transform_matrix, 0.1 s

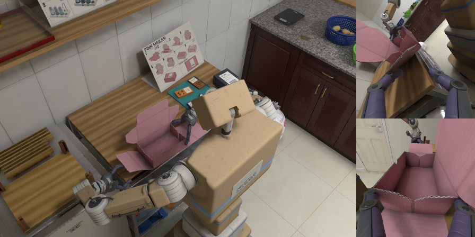R 398 -79 55, -2 93 -38, 100 2 0, 126, tips 0 -85 141, 0 84 141. L 385 263 43, 2 -93 -37, -70 25 -67, 57, tips 0 37 146, 0 -37 147. Base. Camera -455 704 1484, 48 -46 -75, -69 -73 0
right matrix: -0.004 1.000 -0.015 0.398 0.376 0.015 0.927 -0.079 0.927 -0.002 -0.376 0.055; gripper: 0.126; thumb: 0.000 -0.085 0.141; index: 0.000 0.084 0.141
left matrix: -0.718 -0.696 0.019 0.385 -0.272 0.255 -0.928 0.263 0.641 -0.671 -0.372 0.043; gripper: 0.057; thumb: 0.000 0.037 0.146; index: 0.000 -0.037 0.147
base: 0.000 0.000 0.000

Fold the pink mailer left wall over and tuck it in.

right matrix: -0.005 1.000 -0.015 0.398 0.374 0.016 0.927 -0.079 0.927 -0.001 -0.374 0.055; thumb: 0.000 -0.089 0.138; index: 0.000 0.088 0.138
left matrix: -0.718 -0.696 0.019 0.385 -0.272 0.255 -0.928 0.263 0.641 -0.672 -0.372 0.043
